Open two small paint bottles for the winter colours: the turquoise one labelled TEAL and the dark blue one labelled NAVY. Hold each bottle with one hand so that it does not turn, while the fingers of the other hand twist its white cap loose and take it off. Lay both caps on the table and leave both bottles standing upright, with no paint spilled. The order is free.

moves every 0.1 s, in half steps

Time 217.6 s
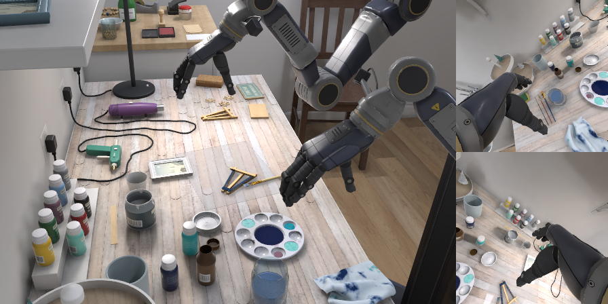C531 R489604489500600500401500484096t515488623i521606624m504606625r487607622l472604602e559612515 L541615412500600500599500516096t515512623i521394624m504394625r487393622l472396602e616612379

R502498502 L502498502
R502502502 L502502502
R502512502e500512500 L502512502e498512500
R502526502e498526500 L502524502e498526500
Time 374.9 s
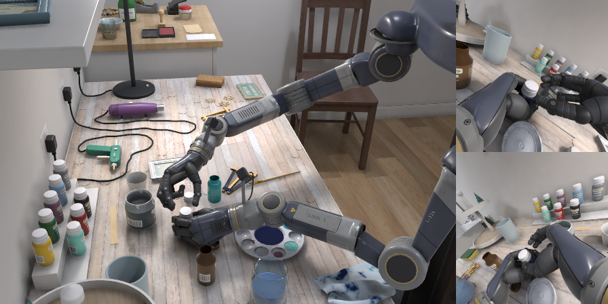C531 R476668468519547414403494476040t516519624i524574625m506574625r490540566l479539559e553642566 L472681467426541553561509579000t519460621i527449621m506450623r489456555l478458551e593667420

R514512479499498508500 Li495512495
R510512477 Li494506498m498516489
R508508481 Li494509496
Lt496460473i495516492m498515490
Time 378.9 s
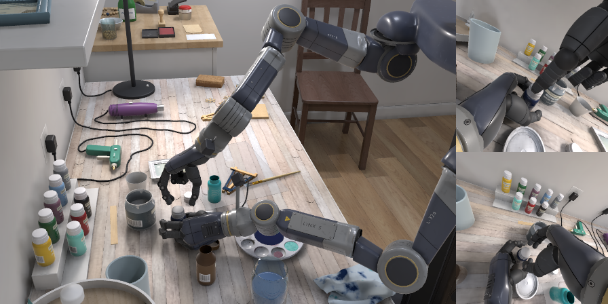C531 R474663465499598481402503522038t515521624i523573626m507573625r491541566l478539559e536581534 L469681467434541563571508569042t515482624i524425625m507424625r490459564l478460557e591665416

R501496486528520497500 Lr500500502
R501498488528520497500e505530428 Lr500500501l501500501
R503498492520514498500e503532452 Lr500500501
Re500518478 Ll501500501
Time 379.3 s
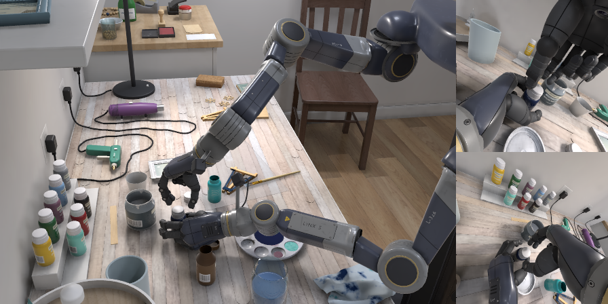C531 R474663463500600500406500535038t515521624i523573626m507573625r491541566l478539559e537586520 L469681467434541563571508569042t515482624i524425625m506425625r490460566l479460559e591665416

hold
Ll500501501
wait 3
R500498502
hold
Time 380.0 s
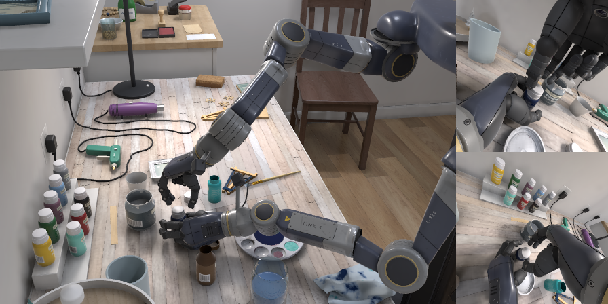C531 R474663464500600500406500535038t515521624i523573626m507573625r491541566l478539559e537586520 L469681467434541563571508569042t515482624i524425625m506425625r490460566l478461560e591665416

hold
R502502502500504500500t500499500 L502498500t500501500i500499500m500499500
R498514504500514500500i500501500m500501500 L507498495
R494524503500526500500 L511498491
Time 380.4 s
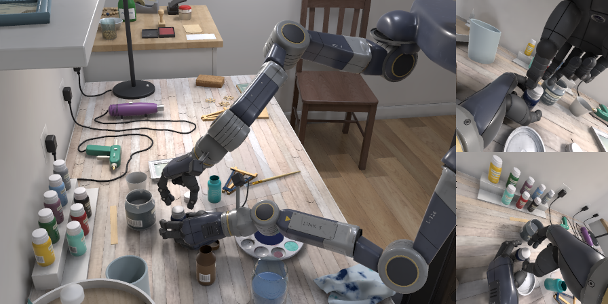C531 R474664464500600500408500540038t515520624i523573626m507574625r491541566l478539559e537587518 L470681467434541563571509569043t515482624i524424625m506424625r490460566l478461560e591665416

R494526501500532502500 L513498489
R496524502500532502500 L513498489
R500518502500530500500 L513498491
R504512502500526500500 L511498491
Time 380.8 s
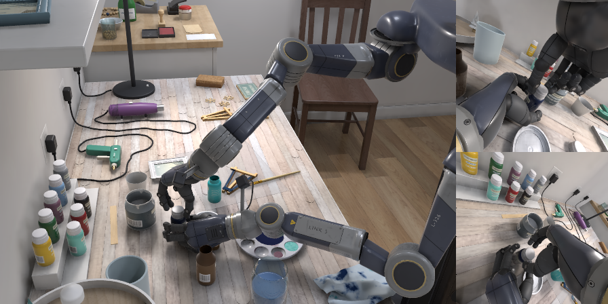C531 R472669464500600500418500558039t515520624i523574626m507574625r491541566l478539559e539595510 L472681465434541563571508569043t515482624i524424625m506424625r490460566l478461560e594666415

R504506502500516500500 L509498495
hold
hold
Rt500505500i500495500m500496500 Lt500496500i500504500m500504500
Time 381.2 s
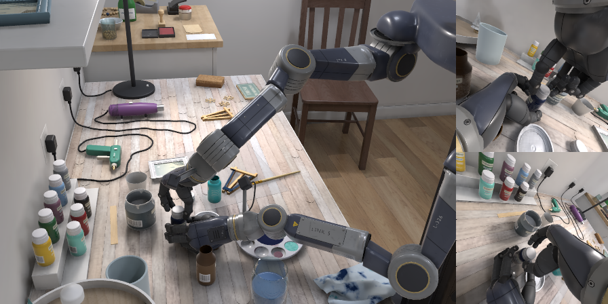C531 R472670464500600500425500566039t515520624i523574626m507574625r491541566l478539559e540597507 L473681463434541563571508569043t515482624i524424625m506424625r490460566l478461560e596667415

Ri500494500m500495500 Lt500490500i500510500m500505500
Rt500505500i500494500m500495500 Lm500505500
Rt500504500i500494500m500495500 Lt500496500i500504500m500505500
Rt500504500m500495500 Lt500502500i499498500m500505500
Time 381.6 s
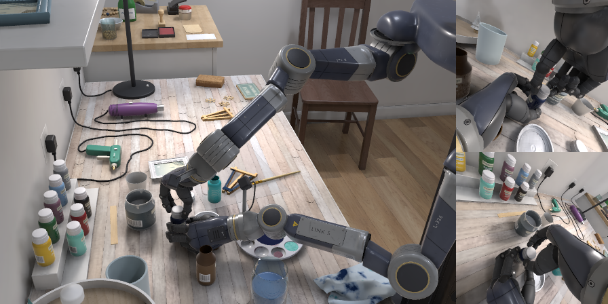C531 R472670464500600500424500565028t515525624i523568626m507569625r491541566l478539559e540597507 L473681463434541563571508569033t515477625i524430626m506429626r490460566l478461560e596667415

Rt500501500i500498500m500499500 Lt501489497i499506498m500505498r500500499
Rt502521493i499489496m499491496r500500498l501500499 Lt503467488i498517495m500513494r500500497l501499498
Rt504539483i497480492m499483492r500500497l501500497 Lt506450475i497527491m499522489
Rt505543479i497478491m499480491 Lt507447470i496529489m499525487r500500497l501500497
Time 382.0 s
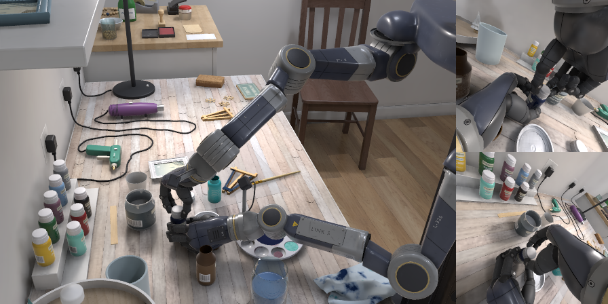C531 R472670464500600500424500565023t515528624i524566625m506566625r491541565l479539558e540597507 L473681464434541563572508569029t515475624i524431625m506431625r490460564l479460558e596667415

Rt505538482i497479492m499482492r499500497l501500497 Lt507448471r500500497l501500498
Rt505539482i497477492m499480491r499500497l500500498 Lm500525488r500500497l500500498
Rt505535485i497480493m499482493l500500498 Lt507451474i500528490m500523490r500500497l500500498
Rt505530488i497483494m500485494r500500497l500500498 Lt505456479i501525492m499521492r500500497l500500498
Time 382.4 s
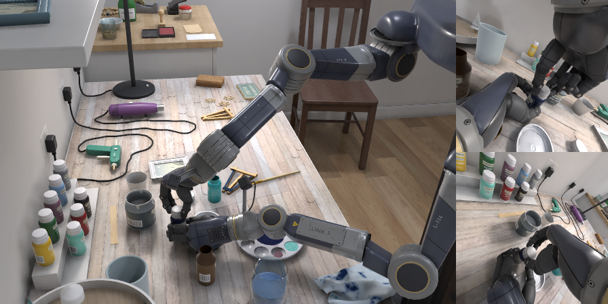C531 R472670464500600500424500565022t514528624i524565625m506566625r490540561l479539555e540597507 L473681464434541563572508569028t516475624i520431625m507432624r490460561l479460555e596667415

R502498502500496500500t504523492i497487496m500489496l500501498 Lt503461483i501521493m498517493l500499498
R500498500500470500500t503515495i498490497m500493497r500501497l500501498e491478531 Lt502466487i500518494m499515494r500499497l500499498
R500498502500442500500t502512497i499492498m500494498r500501497l500501498 Lt502471490i500515496m499513496l500499498
R502498504500428500500t501511497i499493498m500495498l500501498 Lt501475492i500514496m499511496l500499498
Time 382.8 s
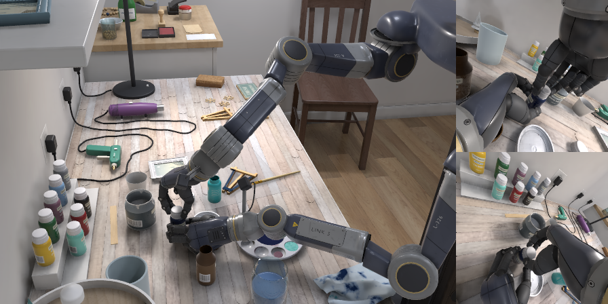C531 R472670464500600500415500553023t517527624i524566626m506566625r490541559l478540553e537593514 L473681463434541563571508570029t516475624i522431625m506431625r490460558l478460553e595667415

R504498502500426500500t498515496i499491497m500495498r500501498e485474575 Lt500477493i500513497m499509497r500499499
R504498500500426502500t496525492i498486496m500493497 Lt499478493i500512497m500508497l500499499
R502498498498430502500t495536485i498479493m500488495r500502499e492490562 Lt498472491i499514496m500509497r499498499
R502496500498456500500t496540481i497478492m499483493 Lt501463485i498518494m500513495
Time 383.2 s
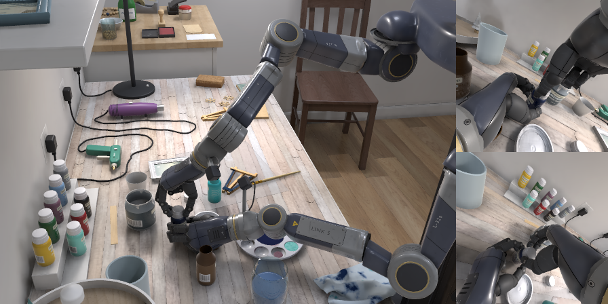C531 R472670464499600500400499495021t523528624i524565625m506564624r490542556l478541551e535588530 L473681463434541563571508570029t517476624i524432625m506432624r490458556l478458551e596667415

Rt494537483i497480492m500484493 Lt502458481i497521493m500517493
Rt492534485i497482493m500486494l500501500 Lt502456480i497521493
Rt490529488i498484494m501489495 L502498498t502455478i497522492m500518493
Rt492520494i498489497m500492497 Lt502457480i498521493m499517494
